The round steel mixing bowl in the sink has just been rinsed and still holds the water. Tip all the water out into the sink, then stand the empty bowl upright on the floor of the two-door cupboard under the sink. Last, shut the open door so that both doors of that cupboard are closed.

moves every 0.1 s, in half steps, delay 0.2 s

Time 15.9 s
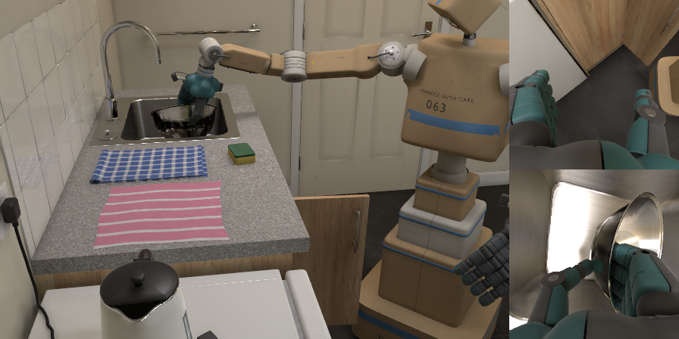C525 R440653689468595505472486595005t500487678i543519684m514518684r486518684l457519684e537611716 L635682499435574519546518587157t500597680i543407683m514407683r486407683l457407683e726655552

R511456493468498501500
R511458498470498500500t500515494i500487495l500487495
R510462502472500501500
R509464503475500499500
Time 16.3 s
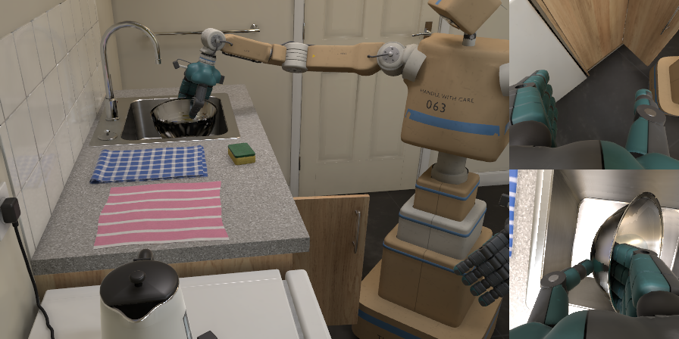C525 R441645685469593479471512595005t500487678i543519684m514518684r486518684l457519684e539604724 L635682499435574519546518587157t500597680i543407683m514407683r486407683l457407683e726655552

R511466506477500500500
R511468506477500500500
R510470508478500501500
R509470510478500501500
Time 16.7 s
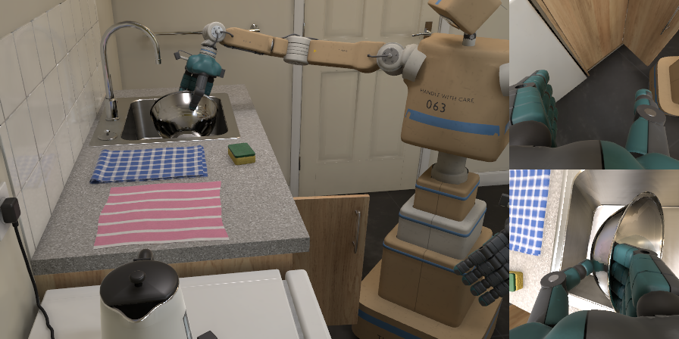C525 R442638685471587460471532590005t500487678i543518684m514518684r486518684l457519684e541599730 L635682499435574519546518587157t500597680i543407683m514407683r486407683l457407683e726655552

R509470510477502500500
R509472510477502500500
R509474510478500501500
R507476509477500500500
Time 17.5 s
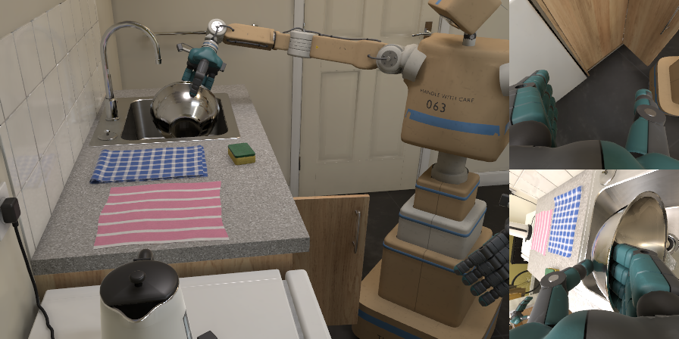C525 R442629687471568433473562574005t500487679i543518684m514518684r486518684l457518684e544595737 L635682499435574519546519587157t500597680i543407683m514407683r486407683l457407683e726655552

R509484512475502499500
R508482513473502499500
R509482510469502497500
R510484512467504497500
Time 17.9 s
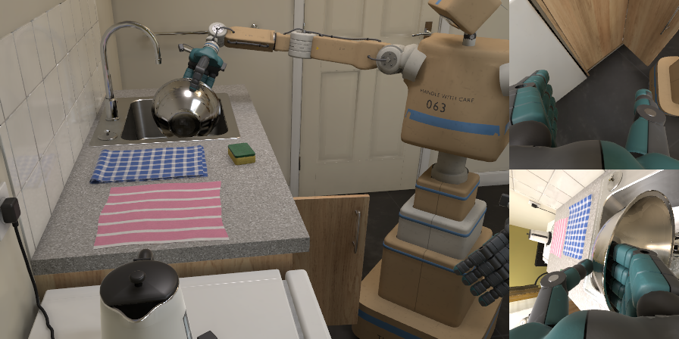C525 R442625690471554421476576560005t500487679i543518684m514518684r486518684l457518684e545597738 L635682499435574519546519587157t500597680i543407683m514407683r486407683l457407683e725655552

R510484514467504497500
R510484512470502500500
R511486506477502500500
R511490504485502499500
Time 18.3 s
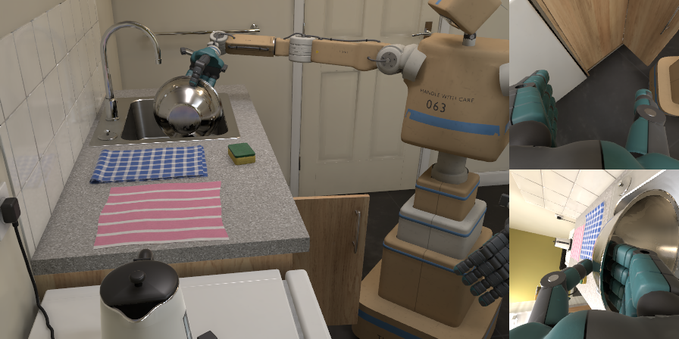C525 R442622693470534411479589541005t500486679i543517683m514517683r486517683l457517683e545601738 L635682499435574519546519587157t500597680i543407683m514407683r486407683l457407683e725655552

R510492502492500499500
R508492501496500501500
R509494499
R510494502497500501500
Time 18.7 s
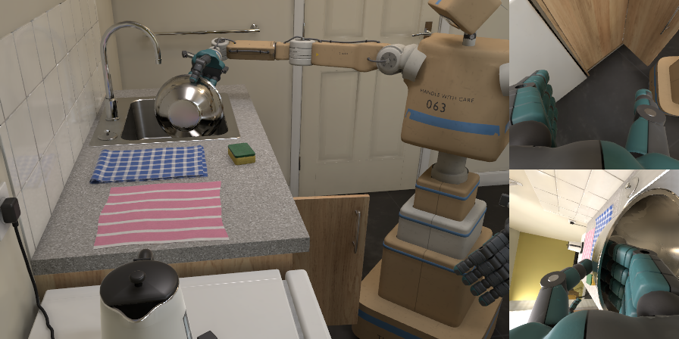C525 R443621694469523408480593530005t500486680i543517683m514517683r486517683l457517683e545604738 L635682499435574519546519587157t500597680i543407683m514407683r486407683l457407683e725655552

hold
R509494499
R508494496497500501500
R509494499
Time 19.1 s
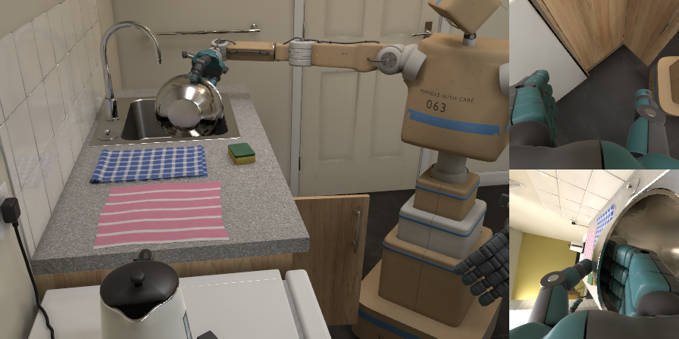C525 R443621694469522407480594529005t500486680i543517683m514517683r486517683l457517683e545604738 L635682499435574519546519587157t500597680i543407683m514407683r486407683l457407683e725655552

hold
hold
hold
hold
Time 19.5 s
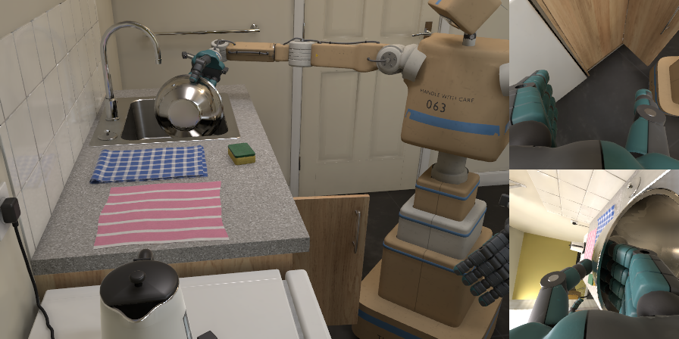C525 R443621694469521407480594528005t500486680i543517683m514517683r486517683l457517683e545605738 L635683499435574519546519587157t500597680i543407683m514407683r486407683l457407683e725655552

R512494496
hold
hold
hold
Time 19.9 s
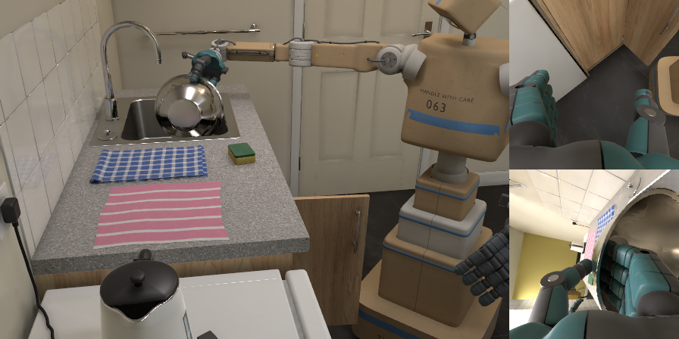C525 R443621693469521407480594528005t500486680i543517683m514517683r486517683l457517683e545605739 L635683499435574519546519587157t500597680i543407683m514407683r486407683l457407683e725655552

hold
R508490495502500501500
R509486493508500501500
R511476487516498502500
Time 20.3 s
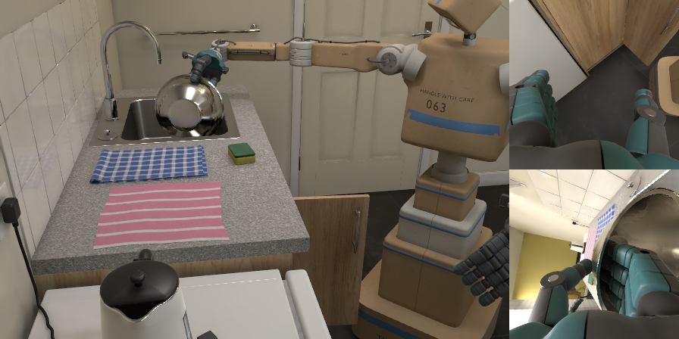C525 R443621693469521407480594528005t500486680i543517683m514517683r486517683l457517683e546604739 L635682499435574519546519587157t500597680i543407683m514407683r486407683l457407683e725655552

R515468482525498503500
R517460476532498501500
R522460476535496502500
R524458475537496503500
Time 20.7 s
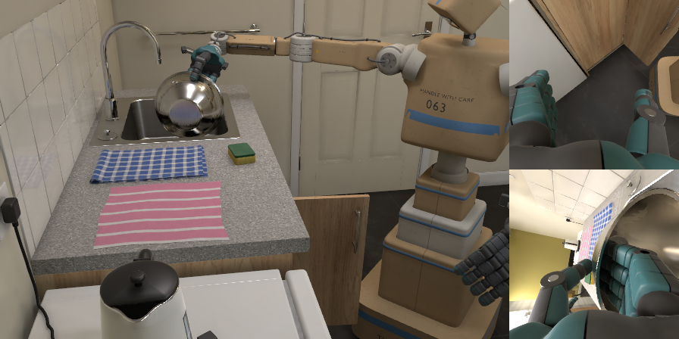C525 R444617691470532410480590539005t500486680i543517683m514517683r486517683l457517683e546598741 L635682499435574519546519587157t500597680i543407683m514407683r486407683l457407683e725655552

R529460474538498501500
R536460477538498501500
R542462477536498500500
R548466479536498500500
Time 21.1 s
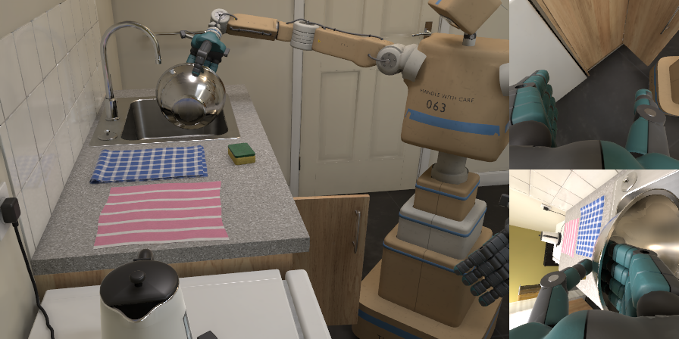C525 R447610685473556422478576562005t500486680i543517683m514517683r486517683l457517683e547586740 L635683499435574519546519587157t500597680i543407683m514407683r486407683l457407683e725655552

R556470480537498498500
R562472482537500498500
R567476484537500498500e498488495
R578482486537500497500e490506492
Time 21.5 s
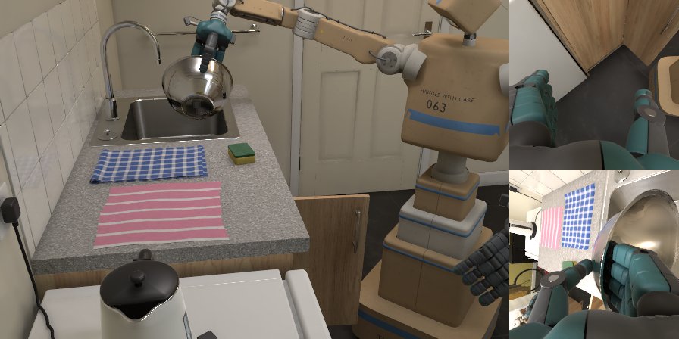C525 R455604679475576440478556580005t500486680i543517683m514517683r486517683l457517683e550576739 L635682499435574519546519587157t500597680i543407683m514407683r486407683l457407683e725655552

R583488488537500497500e484516490
R590494492537500497500e484518490
R598498493536500494500t500515495i500488495l500488495e480530484
R606506496536500494500e478528484
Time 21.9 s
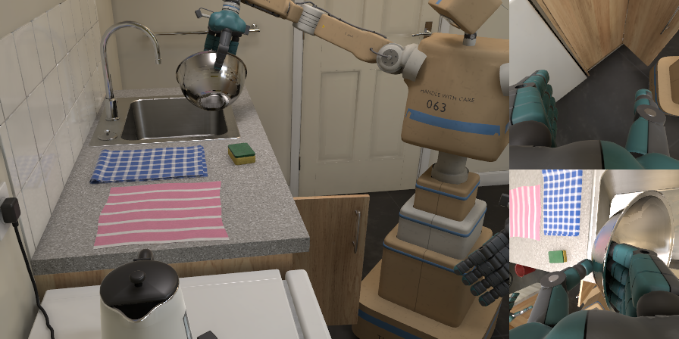C525 R469600675477590464480532593005t500486679i543517683m514517683r486517683l457517683e550573738 L635682499435574519546519587157t500597680i543407683m514407683r486407683l457407683e725654552

R610514497534500493500e475532480
R612522502533500491500e478534484
R615530506531498490500
R614536509529498491500
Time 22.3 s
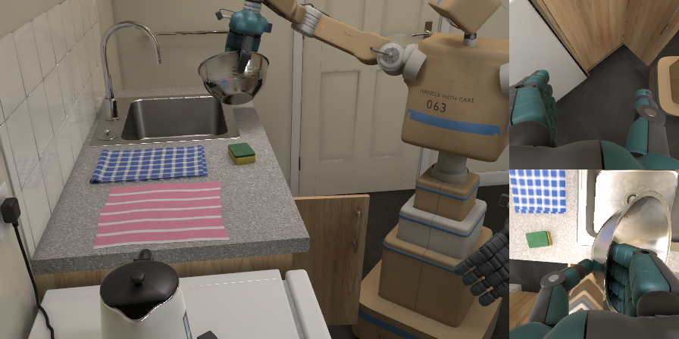C525 R489601673480597490482506598005t500486680i543518683m514517683r486517683l457518683e549575737 L635682499435574519546519587157t500597680i543407683m514407683r486407683l457407683e725655552

R612540515527498491500
R609546516523496489500
R605552517521496489500e494514500
R600560517519496488500
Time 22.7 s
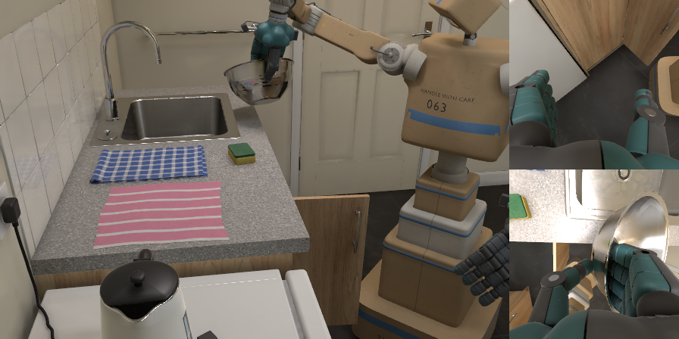C525 R509607672483598509482488598005t500486680i543518683m514517683r486517683l457518683e550572738 L635682499435574519546519587157t500597680i543407683m514407683r486407683l457407683e725655552

R592566516517494489500
R589570519513494488500
R582574519511494487500
R577578522509492488500
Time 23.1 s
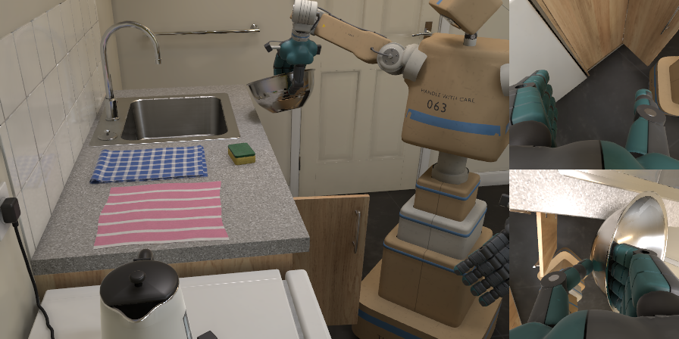C525 R530619673488597523479475595005t500486680i543518683m514517683r486517683l457518683e550574738 L635683499435574519546519587157t500597680i543407683m514407683r486407683l457407683e725655552

R566586522506488489500
R558592521504486489500
R546594519502484490500
R530596517499482491500
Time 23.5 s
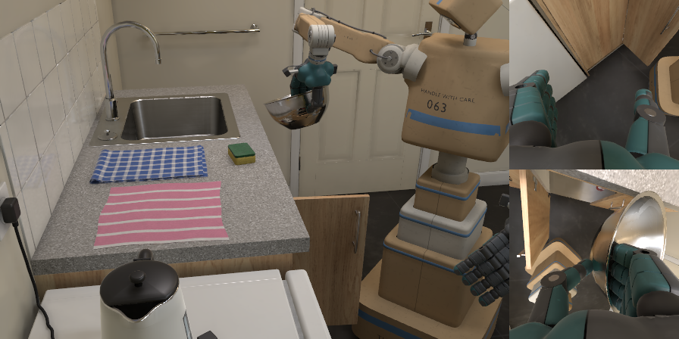C525 R548640675493595529470470591005t500486680i543517683m514517683r486517683l457518683e549577739 L635682499435574519546519587157t500597680i543407683m514407683r486407683l457407683e725655552

R518598515498478495500
R507598511495476496500
R497600509492474497500
R490598505491472501500
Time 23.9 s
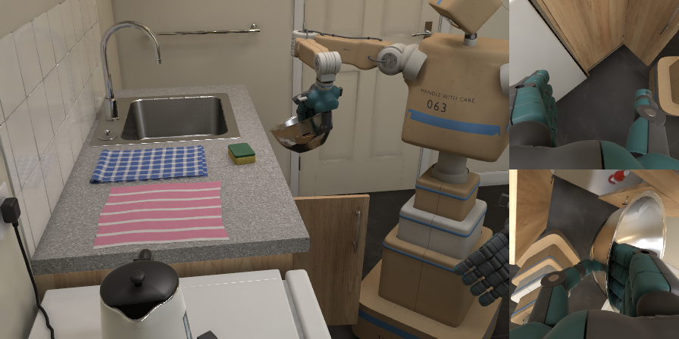C525 R555663677495596527456473586005t500486680i543518683m514517683r486517683l457518683e547600741 L635682499435574519546519587157t500597680i543407683m514407683r486407683l457407683e725655552

R485598501492470505500
R481596493491468507500
R477592487490466511500
R471584481493466514500
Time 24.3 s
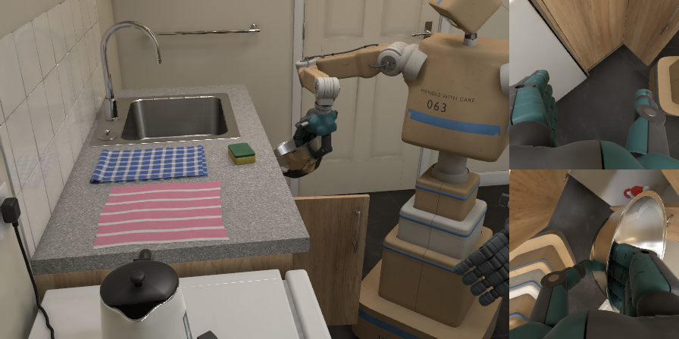C525 R552686677490598519439479576005t500486680i543518683m514517683r486517683l457518683e555628747 L635682499435574519546519587157t500597680i543407683m514407683r486407683l457407683e725655552

R468576478494468517500
R471564475496472518500
R473552475496474516500
R482534481498482512500
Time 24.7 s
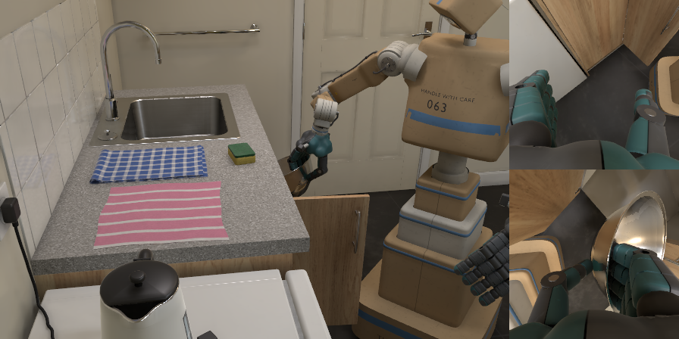C525 R546706673480598508423479560005t500486680i543518683m514517683r486517683l457518683e574655748 L635682499435574519546519587157t500597680i543407683m514407683r486407683l457407683e725655552

R489520490498488510500
R496506494
R499496497
hold
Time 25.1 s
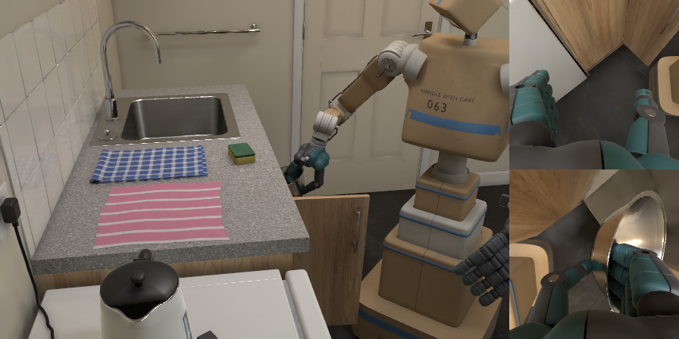C525 R542716669472596503417475550005t500486680i543518683m514517683r486517683l457518683e586666745 L635682499435574519546519587157t500597680i543407683m514407683r486407683l457407683e725655552

hold
R499494502503500503500
hold
R502496501i500487494l500487494 L502500501
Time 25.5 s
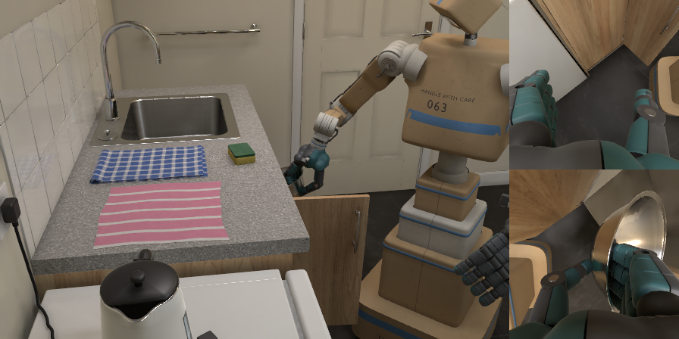C525 R541716668471596502417474549005t500486680i543518683m514517683r486517683l457518683e587667745 L635682499435574519546519587157t500597680i543407683m514407683r486407683l457407683e725655552

R502504501e500512494 L502506501e492508497
R501514503e496520494 L501516503e494518498
R501524503e496528494 L501528503e495530496
R500532500e496538494 L502536501e495536496
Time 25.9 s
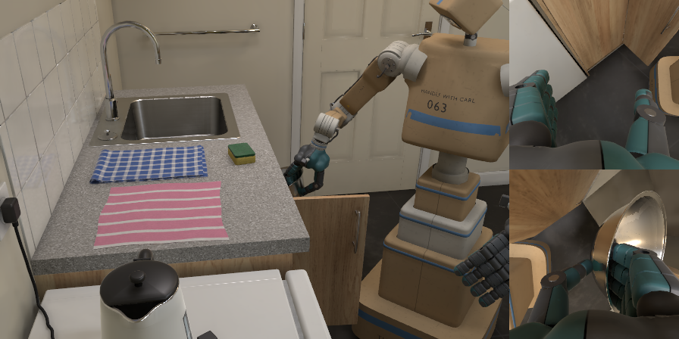C525 R541717668471596503417473548005t500486680i543517683m514517683r486517683l457518683e587668744 L635683499435574519546519587157t500597680i543407683m514407683r486407683l457407683e725655552

R502540501e498544493 L504544501e495544496
R502546501e503550492 L504550501e495548496
R501552503e505552491 L502554501e494550498
R501548503e503548492 L501548503e495548496
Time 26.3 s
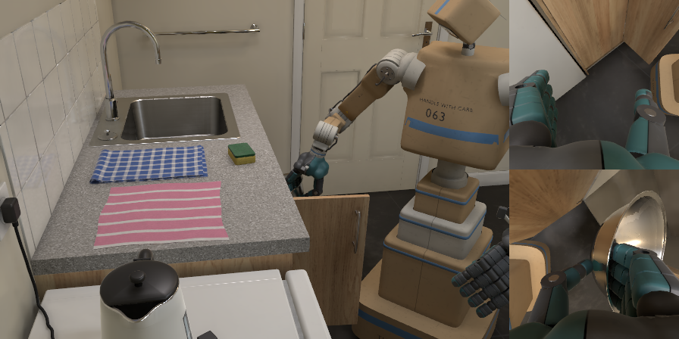C525 R541725668471596503417473548005t500486680i543517683m514517683r486517683l457518683e586675744 L635692499435574519546518587157t500597680i543407683m514407683r486407683l457407683e726664552

R502540501e496544494 L501542503e496544494
R502536501e491540495 L502540501500500500500e496544494
R502536501e491540495 L502540501e496544492
R501542503e494542494 L502544501e496546494
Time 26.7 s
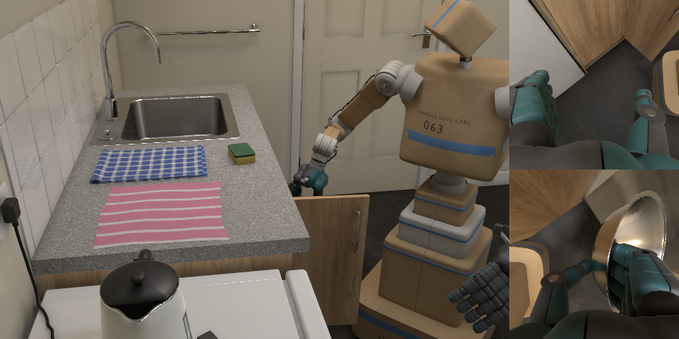C525 R541736669471596503417473548005t500486680i543517683m514517683r486517683l457518683e586684745 L635703500435574519546518587157t500597680i543407683m514407683r486407683l457407683e727675551

R501542503e494544494 L502544501e498546495
R501540503e491542495 L502542501e498546493
R500538500e489540494 L502540501e498546493
R502538501e489540494 L501540503e498546493
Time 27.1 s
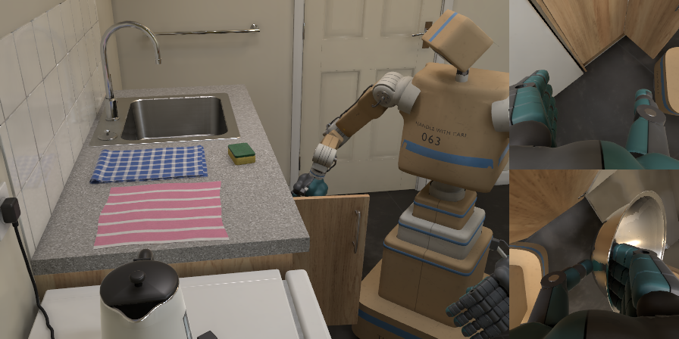C525 R541747669471596503417473548005t500486680i543517683m514517683r486517683l457518683e585692746 L635714499435574519546518587157t500597680i543407683m514407683r486407683l457407683e728685550

R502540501e491540495 L501544503502500501500e498546493
R501540503e489538496 L502542501e498546493
R501540503e487538495 L502540501e499546491
R500540500e489538494 L502542501e500546494
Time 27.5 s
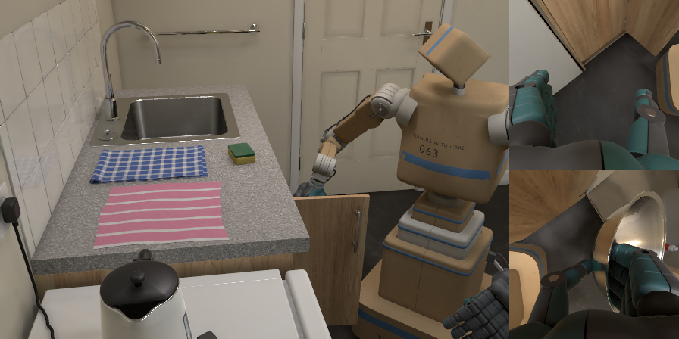C525 R541756669471596503417473548005t500486680i543517683m514517683r486517683l457518683e583699747 L635722500435574519546518587157t500597680i543407683m514407683r486407683l457407683e729696549

R500540500e489538494 L502542501e500546494
R500538500e487536495 L502540501e501546492
R501536503e484532496 L502538501e501544492
R500532500e478526496 L502532501e502542490
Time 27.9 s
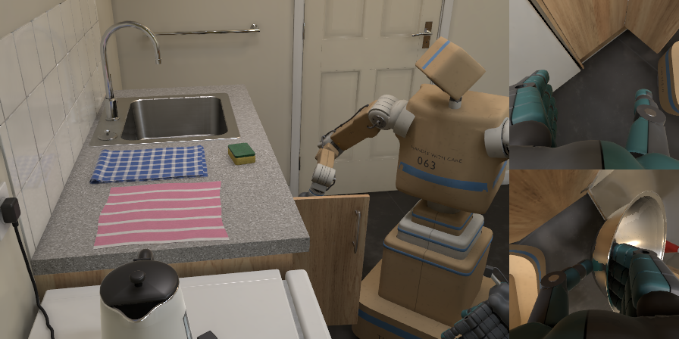C525 R541767669471596503417473548005t500486680i543517683m514517683r486517683l457518683e580706747 L635734499435574519546518587157t500597680i543407683m514407683r486407683l457407683e731706547

R500522500e471516498 L502522501e502536488
R500512500e482514496 L499514502497500501500e500522494
Re498512495
L502496501
